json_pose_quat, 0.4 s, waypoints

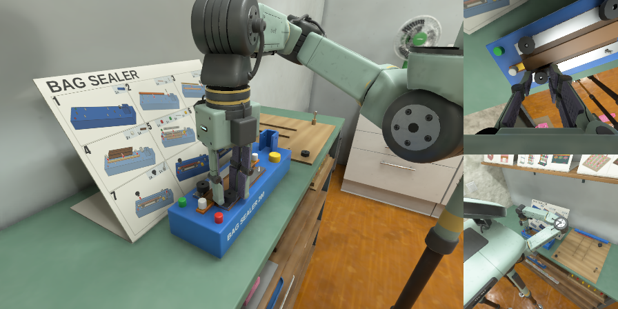R 498 174 90, 0 -1 -100, -38 -93 1, 30. Base. Camera 323 460 323, 46 -77 -45, -86 -51 0
{"arm": {"position": [0.498, 0.174, 0.090], "rotation": [0.004, 0.981, -0.192, -0.001], "gripper": 0.030}, "base": [0.000, 0.000, 0.000]}

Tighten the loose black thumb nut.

{"arm": {"position": [0.498, 0.175, 0.089], "rotation": [0.006, 0.960, 0.279, 0.003]}}
